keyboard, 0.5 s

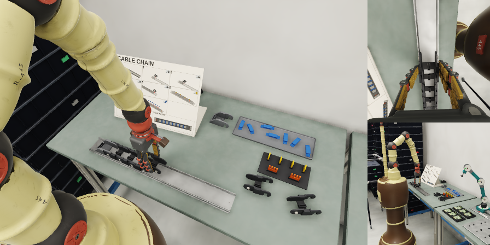R -178 747 471, -1 100 0, -45 -1 -89, 57. Base. Camera 824, -6 75 66, 100 8 0

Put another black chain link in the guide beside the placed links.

> f13 x12
